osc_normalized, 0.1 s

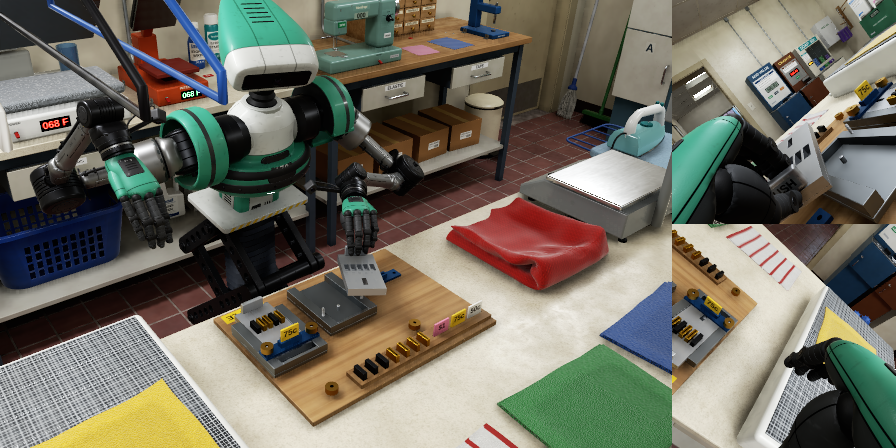R 340 -466 263, 0 0 -100, 100 0 0, 96, tips 15 -12 123, 21 106 124, 4 106 125, -13 107 122, -28 104 102. L 449 -47 92, 51 -39 -76, -61 46 -65, 8, tips 15 -35 125, 20 -58 126, 5 -58 125, -12 -59 122, -28 -53 109. Base. Camera 1347 -924 870, -64 59 -49, 67 74 2

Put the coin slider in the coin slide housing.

[0.000, 0.000, 0.000, 0.000, 0.000, 0.000, -1.00, 0.000, 0.000, 0.000, 0.000, 0.000, 0.000, 0.000, 0.000, 0.000, 0.000, 0.000, 0.000, 0.000, 0.000, 0.000, -0.052, -0.087, 0.000, 0.005, -0.003, 0.106, 1.00, 0.000, 0.000, 0.000, 0.000, 0.000, 0.000, 0.000, 0.000, 0.000, 0.000, 0.000, 0.000, 0.000, 0.000, 0.000, 0.000, 0.000, 0.000]
